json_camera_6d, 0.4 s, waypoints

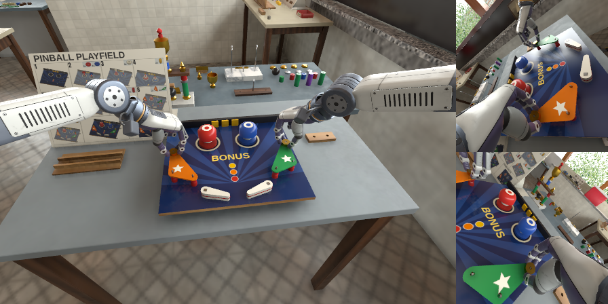R 172 -31 666, -2 74 68, -57 -56 60, 17, tips 15 29 124, 24 61 125, 6 62 125, -10 42 56, -22 42 51. L -156 -5 636, 0 72 69, -87 35 -36, 17, tips 15 -30 124, 24 -62 126, 6 -62 125, -10 -43 56, -22 -42 51. Base. Head -7 44. Camera 1330, 0 -72 -69
{"right": {"position": [0.172, -0.031, 0.666], "rotation": [-0.823, 0.375, -0.426, -0.567, -0.564, 0.600], "gripper": 0.017, "thumb": [0.015, 0.029, 0.124], "index": [0.024, 0.061, 0.125], "middle": [0.006, 0.062, 0.125], "ring": [-0.010, 0.042, 0.056], "little": [-0.022, 0.042, 0.051]}, "left": {"position": [-0.156, -0.005, 0.636], "rotation": [0.498, 0.601, -0.625, -0.867, 0.348, -0.356], "gripper": 0.017, "thumb": [0.015, -0.030, 0.124], "index": [0.024, -0.062, 0.126], "middle": [0.006, -0.062, 0.125], "ring": [-0.010, -0.043, 0.056], "little": [-0.022, -0.042, 0.051]}, "base": [0.000, 0.000, 0.000], "head": [-0.123, 0.764]}

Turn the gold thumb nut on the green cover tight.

{"right": {"position": [0.172, -0.029, 0.666], "rotation": [-0.999, 0.024, -0.047, -0.050, -0.671, 0.740], "gripper": 0.002, "thumb": [0.017, 0.047, 0.118], "index": [0.022, 0.052, 0.122], "middle": [0.006, 0.053, 0.121], "ring": [-0.011, 0.042, 0.057], "little": [-0.021, 0.041, 0.051]}, "left": {"position": [-0.156, -0.005, 0.636], "rotation": [-0.006, 0.692, -0.722, -1.000, -0.007, 0.001], "gripper": 0.002, "thumb": [0.017, -0.044, 0.120], "index": [0.022, -0.052, 0.123], "middle": [0.006, -0.057, 0.123], "ring": [-0.010, -0.044, 0.055], "little": [-0.021, -0.042, 0.051]}, "base": [0.000, 0.000, 0.000], "head": [-0.125, 0.763]}
